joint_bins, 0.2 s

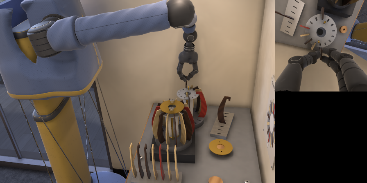R joints 99 1 -111 96 -66 12 -3, 653 202 268, -8 4 -100, -99 -13 8, 0, tips 0 -11 175, 15 10 177, -15 10 177. Torso joints 890. Base. Camera 678 -1302 1071, -19 84 -51, 98 16 -10

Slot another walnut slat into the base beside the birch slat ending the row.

124 125 124 125 128 124 128 0 128 128 128 128 128 128 128 128 128 128 128 128 128
